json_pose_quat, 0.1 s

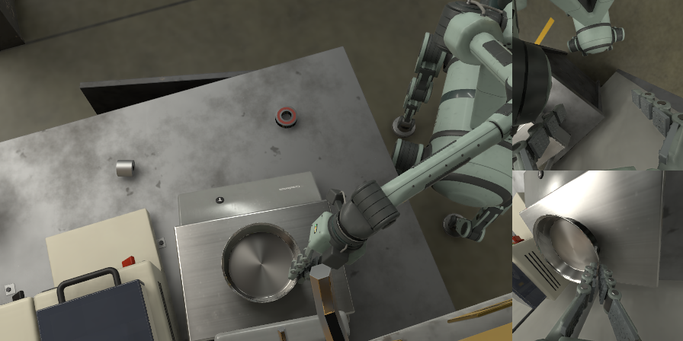R 701 -395 159, 40 -31 -87, 3 95 -32, 5. L 407 -29 301, 0 0 -100, 0 100 0, 116. Camera 872 -417 1169, -31 -11 -94, -31 95 -1
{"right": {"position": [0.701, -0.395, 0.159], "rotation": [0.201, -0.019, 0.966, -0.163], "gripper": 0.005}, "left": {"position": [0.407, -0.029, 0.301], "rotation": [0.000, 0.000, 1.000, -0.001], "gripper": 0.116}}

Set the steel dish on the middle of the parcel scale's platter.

{"right": {"position": [0.703, -0.393, 0.160], "rotation": [0.204, -0.020, 0.965, -0.165], "gripper": 0.000}}
